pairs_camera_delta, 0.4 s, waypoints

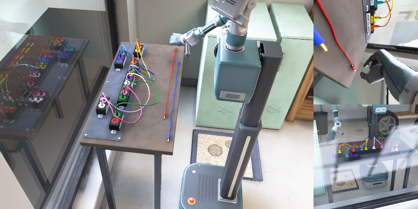R 128 -410 1987, 9 -4 100, -99 -11 8, 8, tips 16 30 124, 16 63 126, 6 43 74, -10 40 66, -21 39 60. Base. Camera 1120, 0 -73 -69

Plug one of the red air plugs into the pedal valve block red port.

position x=+0 y=+37 z=+31 rotation rx=-0.2 ry=-0.5 rz=+0.0 grip=+1 thumb thumb_x=+0 thumb_y=+0 thumb_z=+1 index index_x=+0 index_y=+0 index_z=+0 middle middle_x=+0 middle_y=+0 middle_z=+0 ring ring_x=+0 ring_y=+0 ring_z=+0 little little_x=+0 little_y=+0 little_z=+0 | base forward=+0 left=+0 turn_left=+0.0
